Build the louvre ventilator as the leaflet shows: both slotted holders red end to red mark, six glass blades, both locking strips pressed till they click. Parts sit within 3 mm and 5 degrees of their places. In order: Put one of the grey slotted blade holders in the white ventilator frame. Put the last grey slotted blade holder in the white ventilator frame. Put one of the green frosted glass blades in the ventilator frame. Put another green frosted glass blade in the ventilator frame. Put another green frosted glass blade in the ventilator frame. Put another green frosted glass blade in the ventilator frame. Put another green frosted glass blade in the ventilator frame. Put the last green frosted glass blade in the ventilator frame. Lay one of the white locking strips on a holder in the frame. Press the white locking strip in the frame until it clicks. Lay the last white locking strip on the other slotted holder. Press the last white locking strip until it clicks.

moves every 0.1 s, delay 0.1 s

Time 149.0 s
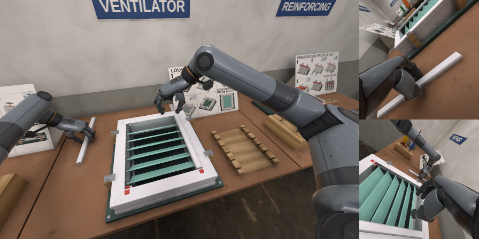C539 R490580359493600506400493499040t517518623i526575625m506575624r487540567e588560314 L385629366503600505403504476024t517472623i526430625m506433624r487459566e390569281

Lt499501501i500503500m500502501
Lt500497501i499506500m500505500
Lm500506500
Lt500495500i499506500m500506500
Lt500494500i499506500m500506500
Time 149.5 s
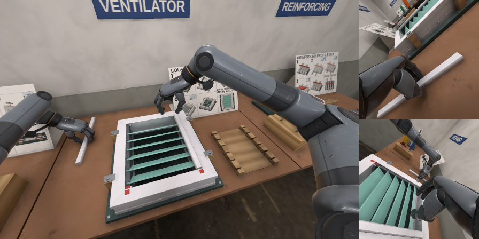C539 R490579360493600506400493499040t517518623i526575625m506575624r487540567e588560314 L385629366502600505403503475022t517473624i525435625m506435625r487460567e390569281

Lt500498499i499507499m500501499
Lt500492498i500504499m500504498
Lt502480494i499508497m500509496r500500498
Lt503469489i499513495m500513494r500500497
Lt504467486i499515494m500514493
L501501500i499515494m500515493r500500497
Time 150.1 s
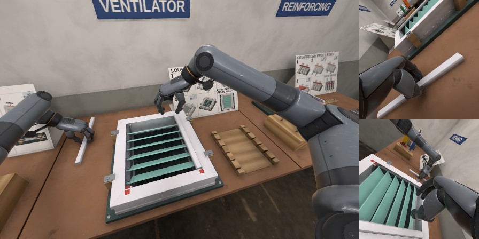C539 R490579359493600506400493499040t517518623i526575625m506575624r487540567e588560314 L385629366502600505403503475016t517471624i525439625m506438624r487460564e390569281

L501497500t504468487r500500497
L502491500i499516494
L506481498r500500497
L511473496e485490485
L519468493
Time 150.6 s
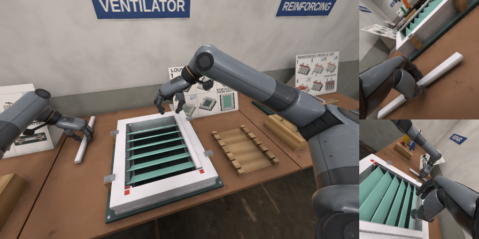C539 R490580359493600505400493499040t517518623i526575625m506575624r487540567e588560314 L386625366503600505403504476016t517471623i525438625m506438624r487460561e388568278

L527465490499499500500r500499498
L533466488
L537467487500500500500
L541474486500500501500r500499498
L544480485e491490485
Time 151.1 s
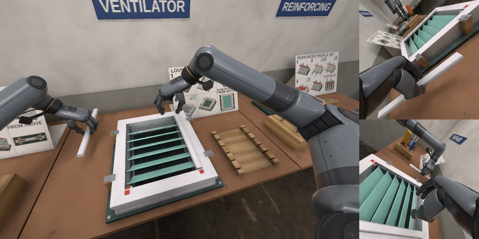C539 R490580359493600505400493499040t517518623i526575625m506575624r487540567e588560314 L401607360501600504403502475016t517471623i525438625m506438624r487459558e379562267

L546488484499499500500e494492490
L548494484499499501500e496496492
L549499484499499501500e498497496
L549500483499499501500e499498498
L549500483499499501500e501500502
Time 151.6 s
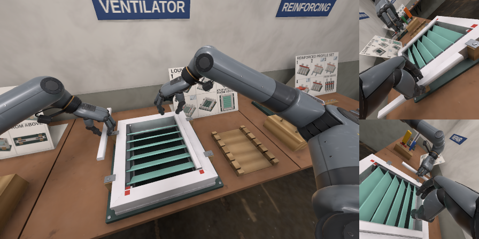C539 R490580359493600506400493499040t517518623i526575625m506575624r487540567e588560314 L429602350498600502404499473016t517471623i525438625m506438624r487458556e376559261

L547500484e502500504
L538502487499500501500e503501506
L529504490e503501506
L518504494
L508504497
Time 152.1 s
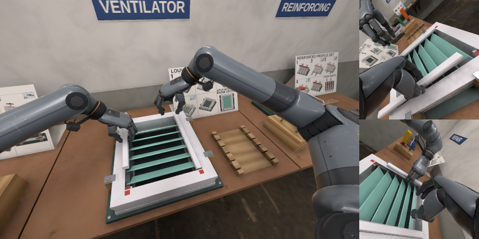C539 R490580359493600506400493499040t517518623i526575625m506575624r487540567e588560314 L449603342496600501404496472016t517471623i525438625m506438624r487458556e377559264

L502502499
hold
hold
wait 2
L502501490
L505502480500501500500
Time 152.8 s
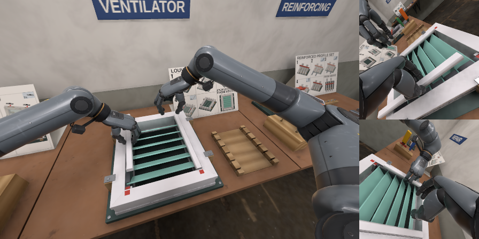C539 R490580359493600506400493499040t517518623i526575625m506575624r487540567e588560314 L451603341496600501404497472016t516471623i525438625m506438624r487458556e376560263

L506503475500502500500
L505504475500502500500
L503506483
L501507493
L499506500
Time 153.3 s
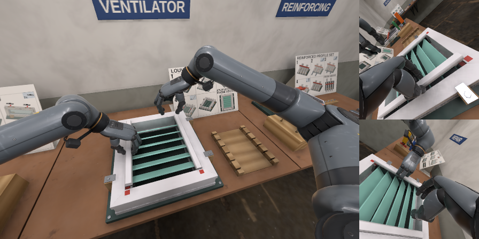C539 R490580359493600506400493499040t517518623i526575625m506575624r487540567e588560314 L453605330496600501403497475016t516471623i525438625m506438624r487458556e374559257

L498504503
L499503502501501500500
L500503500502501501500
L499503499502500501500
L499503499
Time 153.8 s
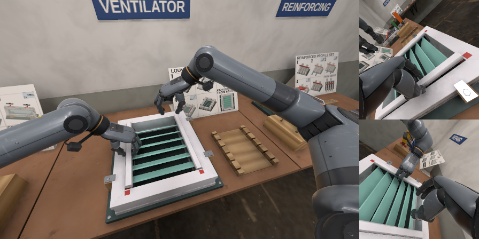C539 R490580359493600506400493499040t517518623i526575625m506575624r487540567e588560314 L452608331496600502403497475016t517471623i525438625m506438624r487458556e374560257

L499502499501500500500
hold
hold
L500500500
hold
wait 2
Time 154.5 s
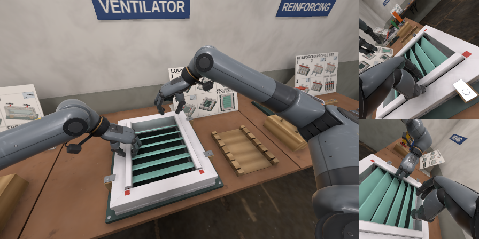C539 R490580359493600506400493499040t517518623i526575625m506575624r487540567e588560314 L452608330496600504403497475016t516470623i525438625m506438624r487458556e373560256

Lt503480494i499510497m500509497
Lt501497499i500502499m500502499
Lt500501500i500499500m500499500
Lt500501500i500499500m500499500
Lt500501500i500498500m500498500
Lt500502500i500498500m500498500
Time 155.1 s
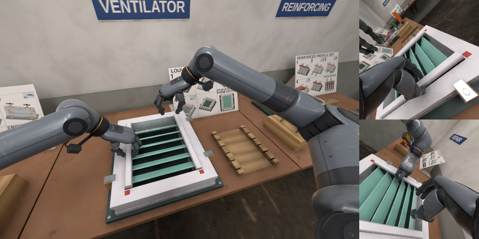C539 R490580359493600506400493499040t517518623i526575625m506575624r487540567e588560314 L452608330496600504403497475020t517473624i525436625m506436625r487458556e373560256

Lt500504500i501495500m500495500r500501503
Lt500504500r500501505
Lr500501505
Lt500502500i500499500r500501506
L499501500r500501505
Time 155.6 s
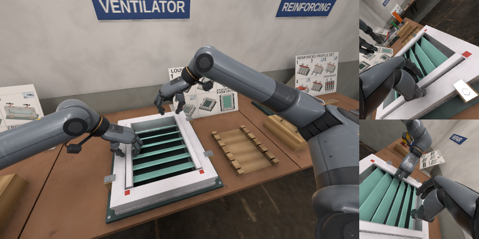C539 R490580359493600506400493499040t517518623i526575625m506575624r487540567e588560314 L452608330496600504403497475029t517476623i526431625m506431625r487459562e373560256

L497502499r500500504
L495502498
L494502498t500501500r500500501
L495500498r500500501
L499497500t501501501
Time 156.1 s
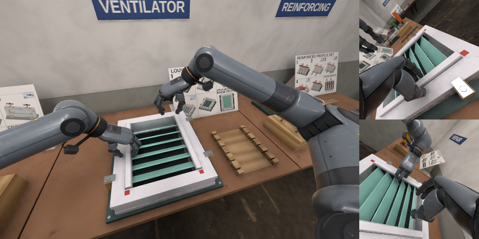C539 R490580359493600506400493499040t517518623i526575625m506575624r487540567e588560314 L450608330496600504403497475028t517475623i526431625m506431625r487460566e373559255

L501492502
L499487503501500501500t500499500m500501499
L494487506
L487492510502500501500
L484498512503500502500
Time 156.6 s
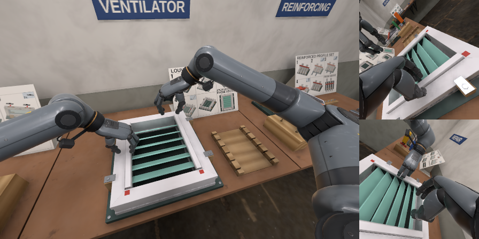C539 R490580359493600506400493499040t517518623i526575625m506575624r487540567e588560314 L448603333494600506403496475028t517476623i526431625m506432624r487460567e373558255

L487503510
L492506506501500501500
L497508502
L500509500
L500512500
